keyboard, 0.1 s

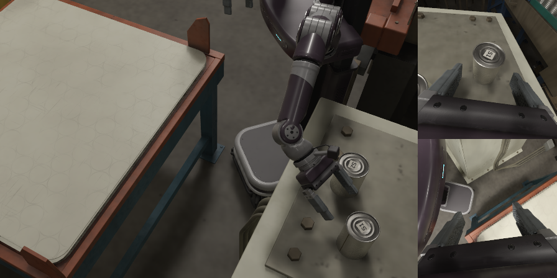R 90 1027 1317, 6 92 -40, -74 -23 -63, 94. L 317 1044 559, 60 53 -60, -70 0 -71, 94. Camera 2244, -1 81 59, 100 1 0

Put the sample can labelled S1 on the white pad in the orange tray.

L> d2 f2 s2
